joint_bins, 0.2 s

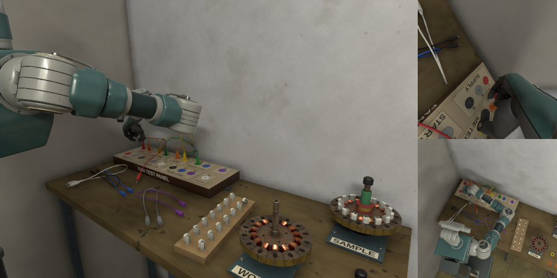R joints 70 20 -78 92 64 -60 -24, 558 110 120, 34 -12 -93, 5 99 -11, 12, tips 18 28 106, 17 67 108, 6 44 74, -10 40 66, -21 39 60. Torso joints 758. Base. Camera -244 -690 439, 84 47 -28, 48 -88 -3

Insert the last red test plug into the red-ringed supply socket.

125 141 135 132 167 120 95 33 128 128 128 128 128 128 128 128 128 128 128 128 128 128 128 128 128 128 128
